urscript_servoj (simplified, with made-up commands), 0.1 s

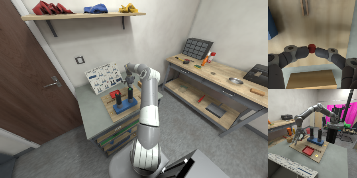R joints 47 59 37 65 -56 77 -20, 680 -331 935, 1 0 -100, 98 -21 1, 12, tips 0 -20 158, 30 108 169, 0 16 160, -30 108 169. Torso joints 782. Camera 7 107 1658, 59 -44 -68, -60 -80 0
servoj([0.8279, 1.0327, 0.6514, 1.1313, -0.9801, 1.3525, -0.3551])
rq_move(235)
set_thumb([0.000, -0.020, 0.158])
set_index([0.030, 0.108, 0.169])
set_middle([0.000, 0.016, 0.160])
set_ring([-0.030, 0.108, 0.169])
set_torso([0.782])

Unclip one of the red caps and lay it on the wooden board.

servoj([0.8209, 1.1035, 0.6469, 1.1100, -1.0011, 1.2811, -0.3176])
rq_move(255)
set_thumb([0.000, -0.018, 0.157])
set_index([0.030, 0.111, 0.167])
set_middle([0.000, 0.013, 0.158])
set_ring([-0.030, 0.111, 0.167])
